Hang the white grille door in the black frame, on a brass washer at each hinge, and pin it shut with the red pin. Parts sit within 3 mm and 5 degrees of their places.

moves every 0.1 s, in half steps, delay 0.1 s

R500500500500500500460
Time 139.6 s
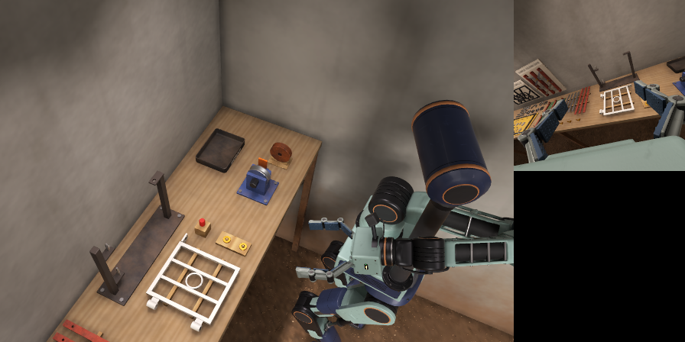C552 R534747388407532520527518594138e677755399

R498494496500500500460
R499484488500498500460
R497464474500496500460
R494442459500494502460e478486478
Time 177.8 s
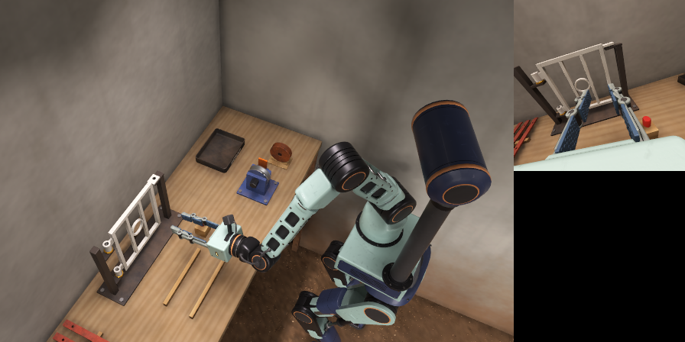C552 R455802436416524548550503587041e555711421

R575538536481512468500
R571538536483512470500
R559540534485512474500
R534544536488508479500
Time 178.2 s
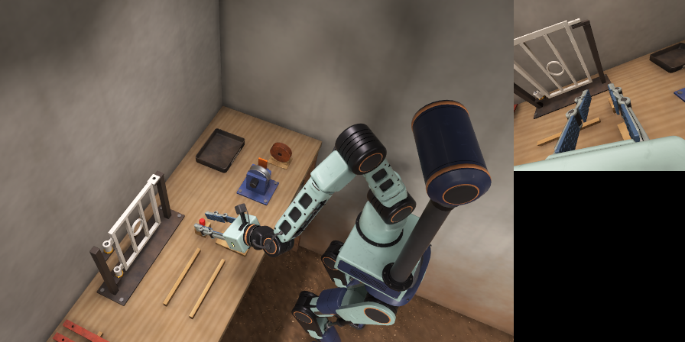C552 R471810444427548549557502582041e564703428

R511544533492506485500
R493536527495504491500
R488524519
R489514511
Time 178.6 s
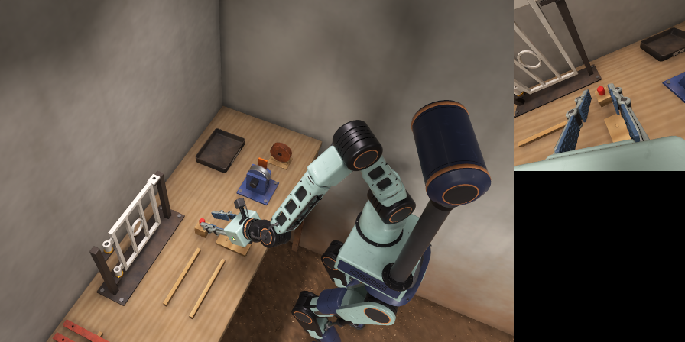C552 R472819450434557549560501580041e562704431

R494506503
hold
R500500500
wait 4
R498502500
R498504500
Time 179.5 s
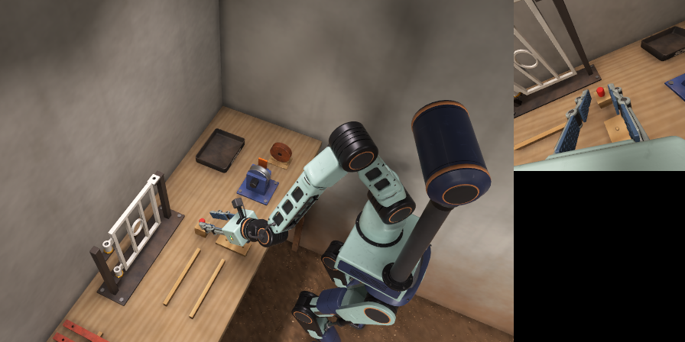C552 R471820451434557549560501580041e561705431

hold
hold
R498500502
R494506503
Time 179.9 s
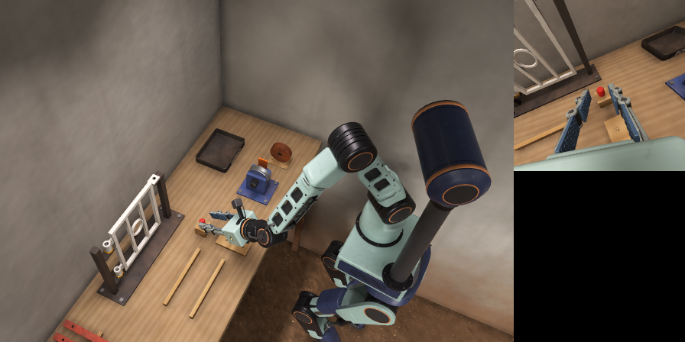C552 R471820451434557549560501580041e560705431

R489512509
R480520514
R476526520
R478522516
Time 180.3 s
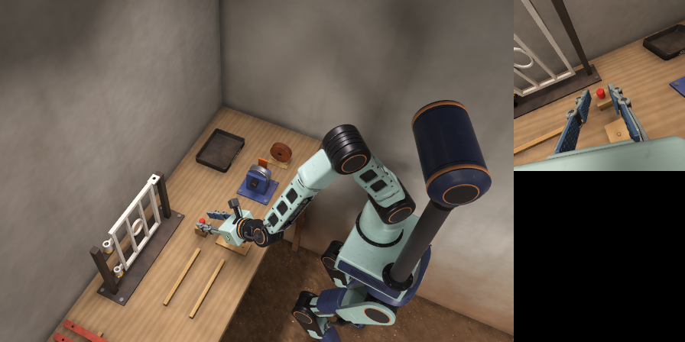C552 R468824453434557549560501580041e557707431

R485516512
R491508507
R496506504
R498502502
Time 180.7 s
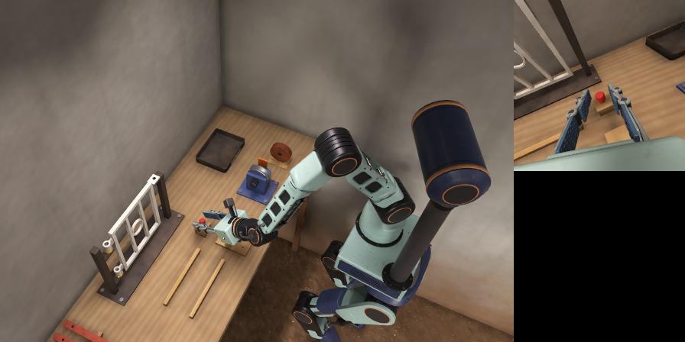C552 R465827456434557549560501580041e553710431

hold
hold
R500500500500500500471
hold
hold
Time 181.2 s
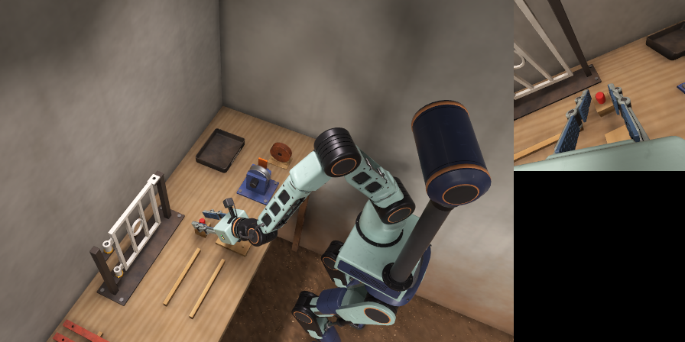C552 R465827456434557549560501580040e552710431

hold
hold
hold
hold
R500500498500500500490
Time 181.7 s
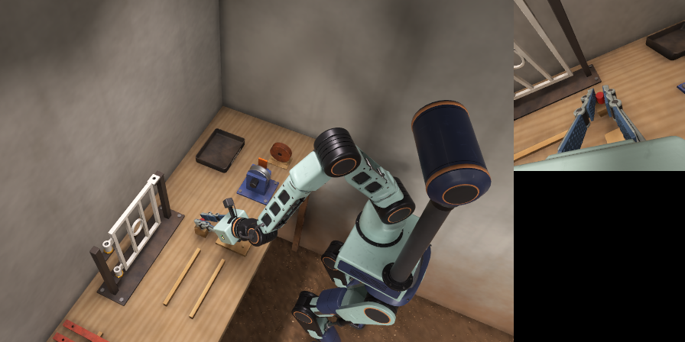C552 R465827456434557549560501580018e552710431

hold
hold
hold
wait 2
R500488500
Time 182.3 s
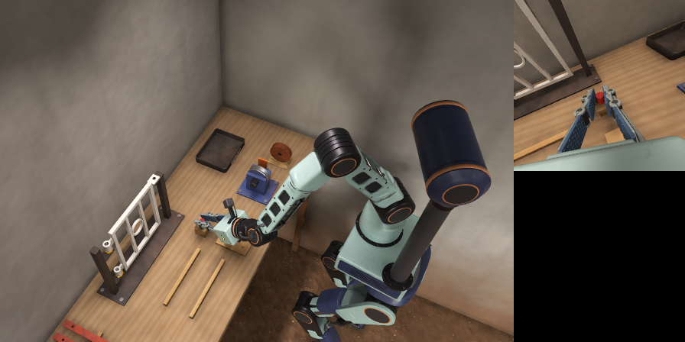C552 R465827456434557549560501580018e552710431

R500474500
R500456502
R500444500
R500432500
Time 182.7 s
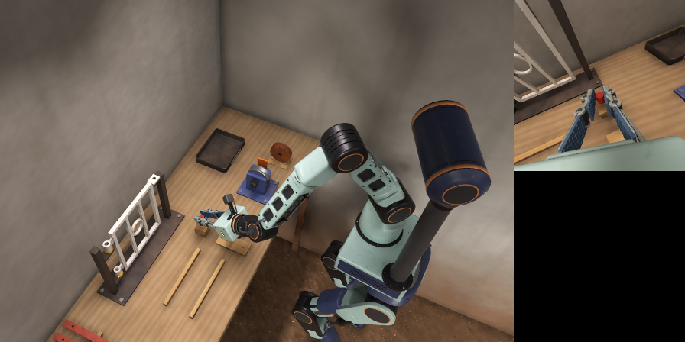C552 R465820456434557549560501580018e556707432

R498422500
R492412501
R484404502
R476402503
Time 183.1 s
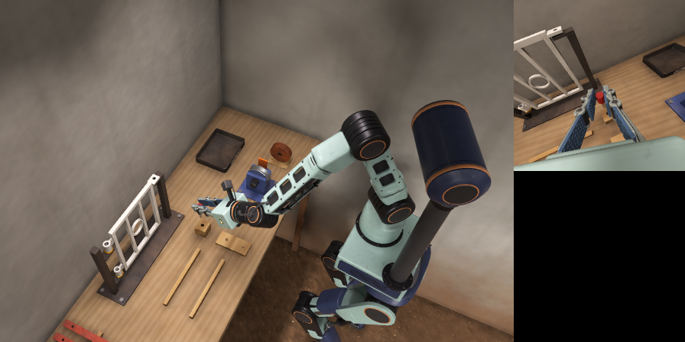C552 R464803456434557549560501580018e568700436

R468402503
R461404504
R459406504
R457406504
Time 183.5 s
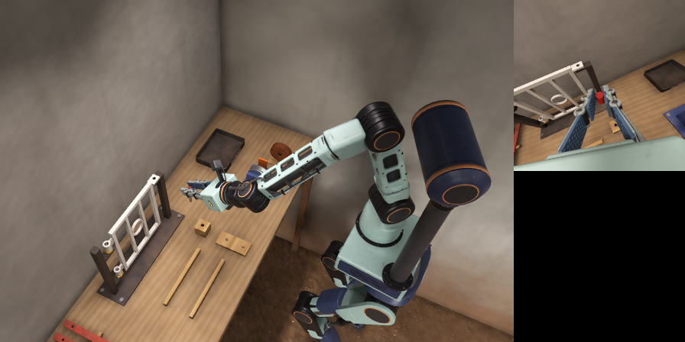C552 R455779457435558549561501580018e576696440

R455408505
R447418508
R436434513
R429460521
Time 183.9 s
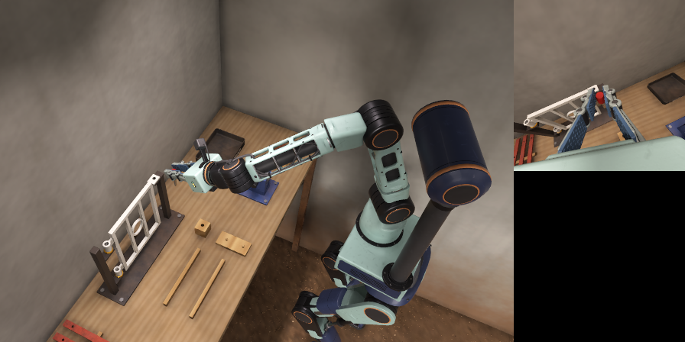C552 R446763458435558549561501580018e575697441

R433486525502500502500
R448500521
R465506512
R481504506
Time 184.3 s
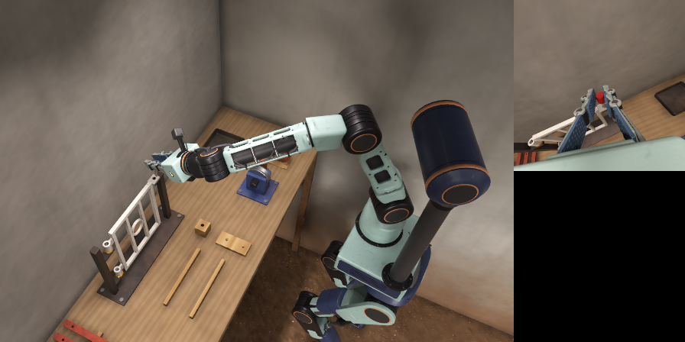C552 R433760462435557549561501579018e565701442

R491502505
R498500502
R500500500
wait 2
R500508500
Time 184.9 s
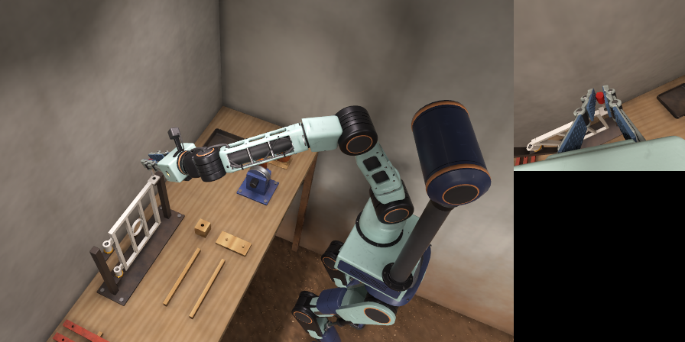C552 R431761463434557549561501580018e562702442

R500514500
R500520498
R500520498
R498522500
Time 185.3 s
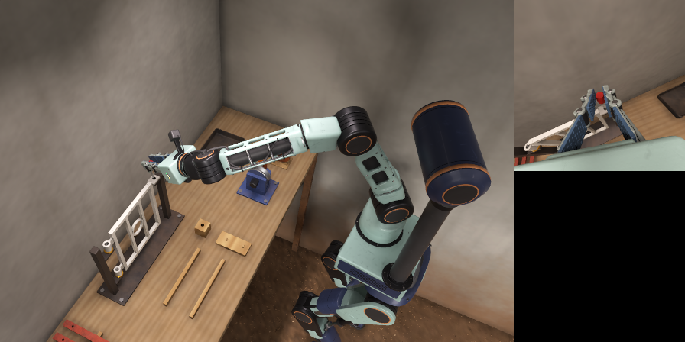C552 R431763463434557549560501580018e562703441

R498524500
R500530498
R500532498e493506487
R500532500
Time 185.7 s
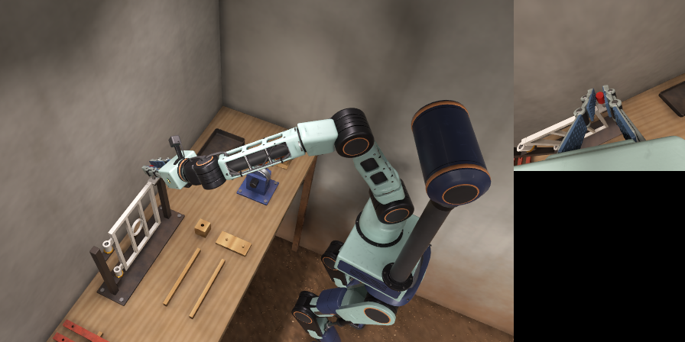C552 R431769463434557549561501580018e560703441

R500528500
R500520500
R500510500502500498500
R500506500
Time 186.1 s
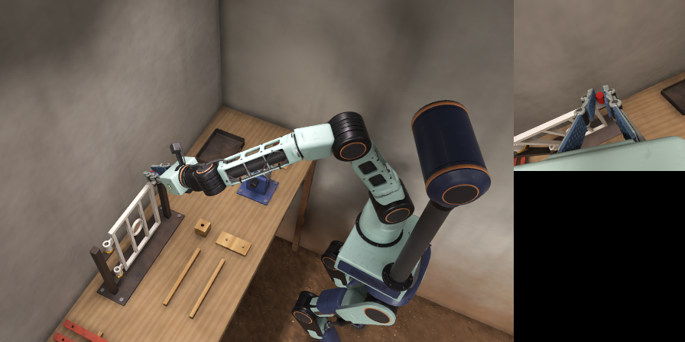C552 R431775463434557550560501580018e558705439

R500502500500500500500
hold
hold
R500502500500500500519
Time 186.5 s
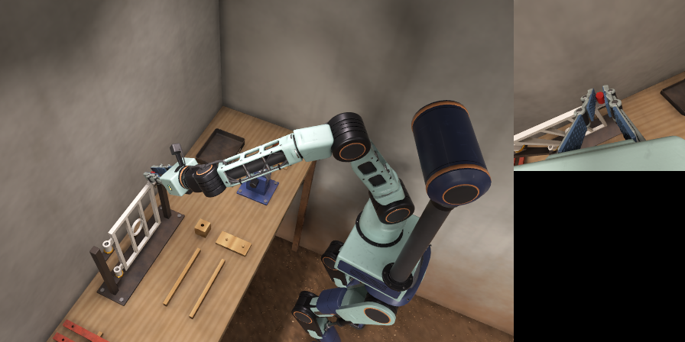C552 R431775463434557550560500580018e558705439

hold
hold
hold
hold
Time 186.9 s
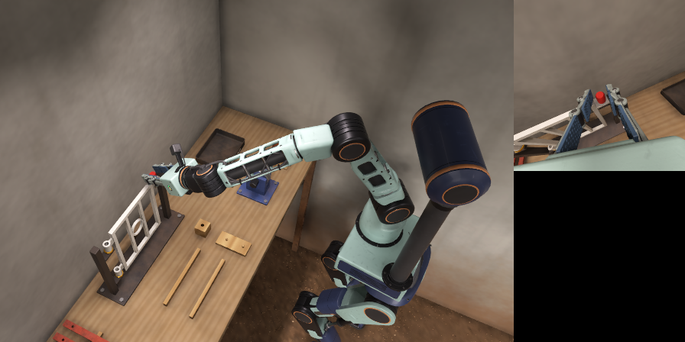C552 R431776463434557550560500580037e558705439

hold
R502496498
R509490493
R520478484
R533466475
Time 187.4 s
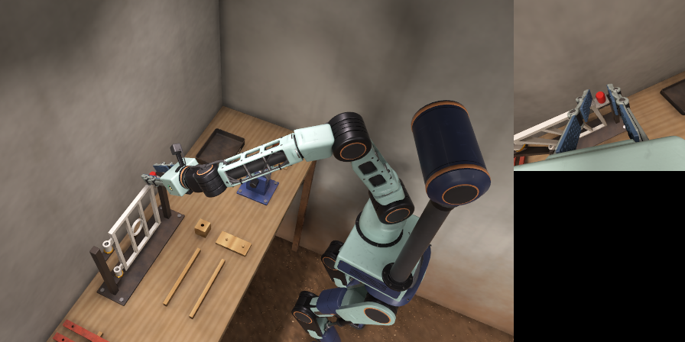C552 R432774462434557550560500580037e561703439

R542454468
R548446461
R548448463
R544454466
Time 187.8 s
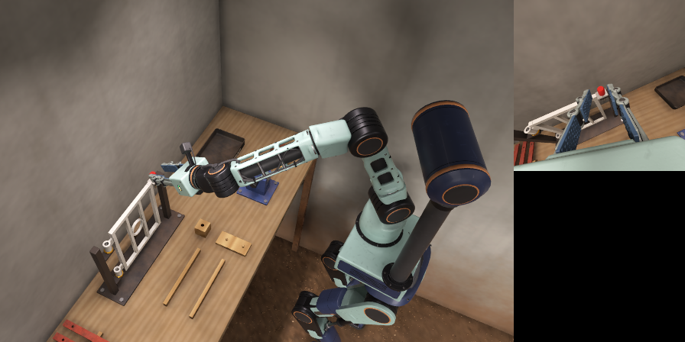C552 R440765456434557549560500580037e568700439

R533464475
R522476484
R513486491
R507492493
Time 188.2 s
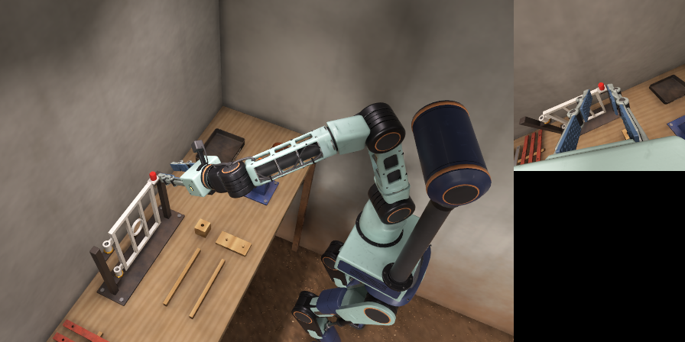C552 R448757450434557550560500580037e576696439

hold
hold
R500500502
hold
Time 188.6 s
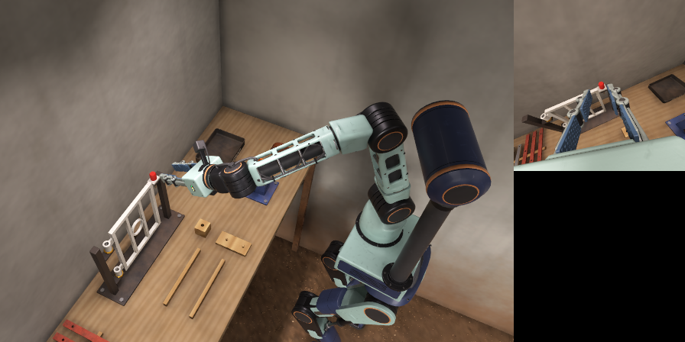C552 R449756449434557550560500580037e577696439

hold
R500500500
hold
hold
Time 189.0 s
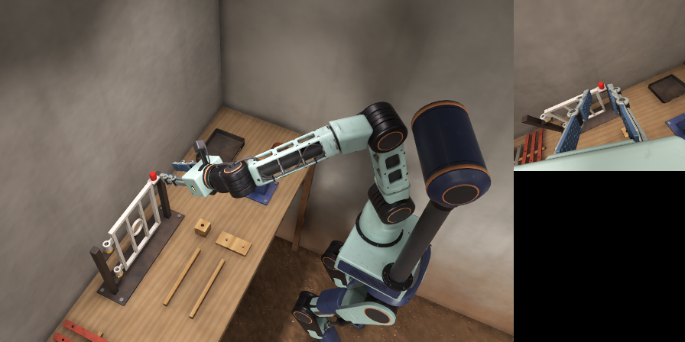C552 R449756449434557550560500580037e577696439

hold
hold
hold
hold
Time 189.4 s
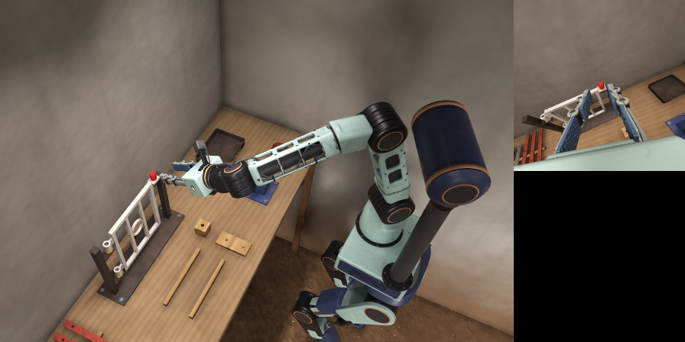C552 R449756449434557550560500580037e577696439

done
